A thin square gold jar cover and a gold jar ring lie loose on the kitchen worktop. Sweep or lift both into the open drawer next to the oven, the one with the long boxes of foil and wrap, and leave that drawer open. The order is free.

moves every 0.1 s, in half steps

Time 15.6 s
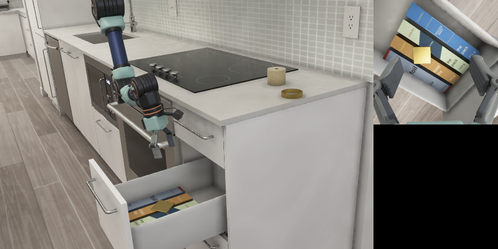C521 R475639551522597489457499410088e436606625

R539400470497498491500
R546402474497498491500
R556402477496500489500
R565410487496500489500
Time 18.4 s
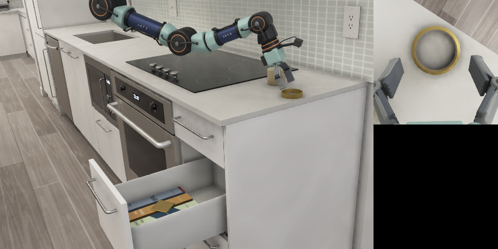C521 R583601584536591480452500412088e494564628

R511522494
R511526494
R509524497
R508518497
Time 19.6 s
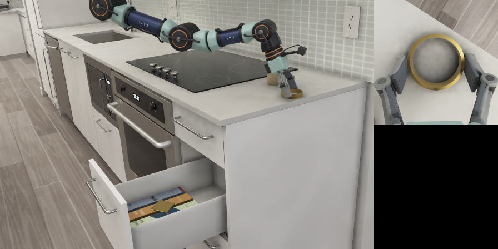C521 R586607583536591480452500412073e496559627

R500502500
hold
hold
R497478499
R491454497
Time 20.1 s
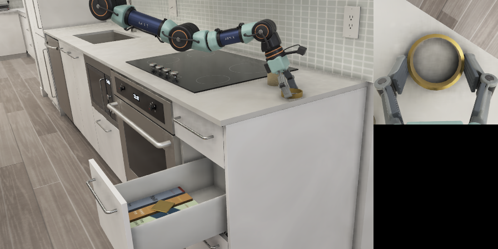C521 R586606583536591480452500412073e496560627

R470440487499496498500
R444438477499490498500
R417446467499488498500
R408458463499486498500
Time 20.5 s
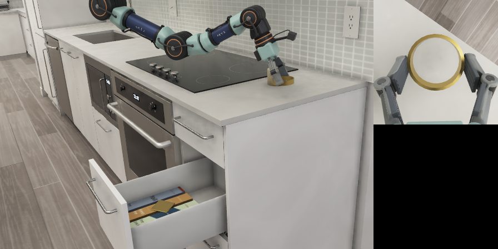C521 R575593578539590481457500410074e490568624

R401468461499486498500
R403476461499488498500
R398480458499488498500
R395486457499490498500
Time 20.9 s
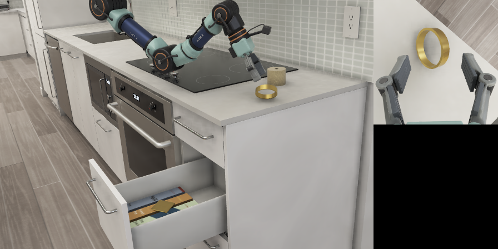C521 R556587571543589484465500406071e478579618

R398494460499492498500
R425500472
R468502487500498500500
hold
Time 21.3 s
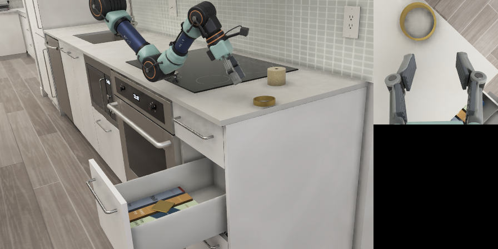C521 R538586564546588485470500405056e470584614

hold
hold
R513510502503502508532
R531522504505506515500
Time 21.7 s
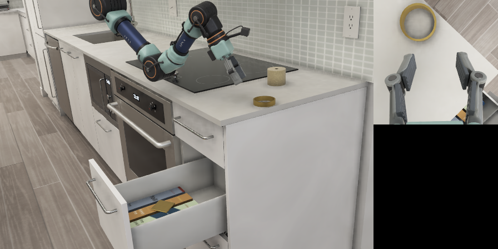C521 R539587564544589486469500405058e471583614

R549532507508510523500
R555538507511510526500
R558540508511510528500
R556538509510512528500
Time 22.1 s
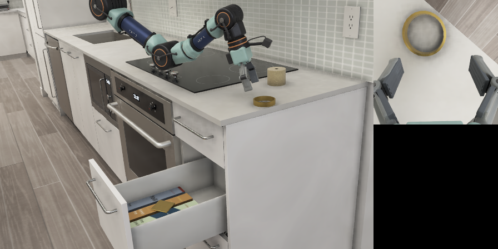C521 R551595566525596491463501407088e482571614

R545530508508510523500
R532520506507506515500
R514510504503504508500
hold
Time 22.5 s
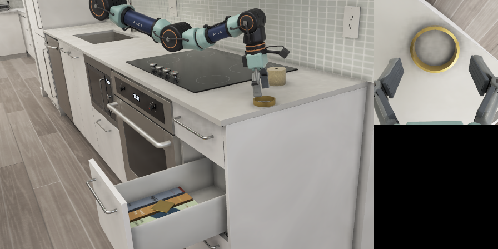C521 R558600567512599494458500409088e489557614

R500500500
hold
hold
R504514499
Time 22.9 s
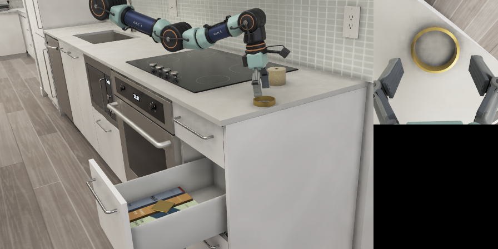C521 R558600567512599494457500409088e489557614

R506526498
R506530498
R506526498
R504520499
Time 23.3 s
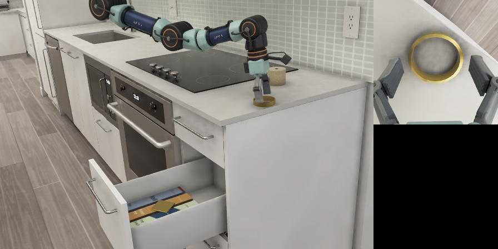C521 R559606567512599494457500409088e490556614

R504514499
hold
hold
hold
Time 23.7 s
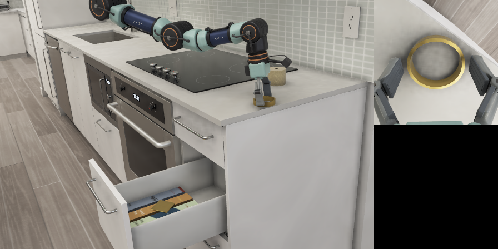C521 R559608567512599494457500409088e490556614

R500500500502500499468
hold
R500500500500500500500
R500502500
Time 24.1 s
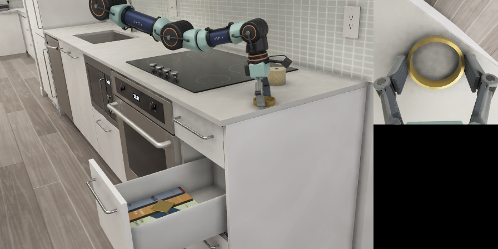C521 R559608567512599495457500409073e490555614

hold
hold
hold
hold
R497478499
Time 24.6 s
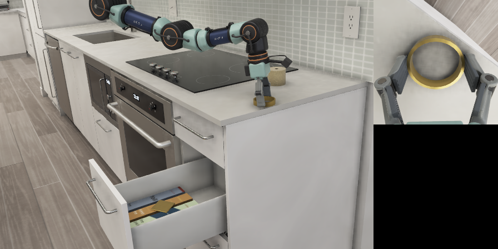C521 R559608567512599495458500409073e490555614

R491456497497498499500
R469448489496496493500
R439454482494494487500
R414470476494492483500
